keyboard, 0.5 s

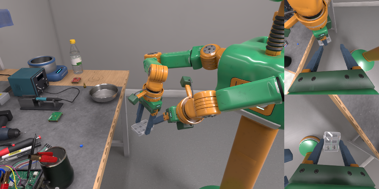R -2 482 578, -21 98 7, -56 -18 81, 52. L 74 406 512, -29 70 65, 95 13 29, 59. Camera 545, -1 51 86, 100 1 0

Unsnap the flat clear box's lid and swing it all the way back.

R> d1 x10 L> a29 f39 w13 i11 q14 l1
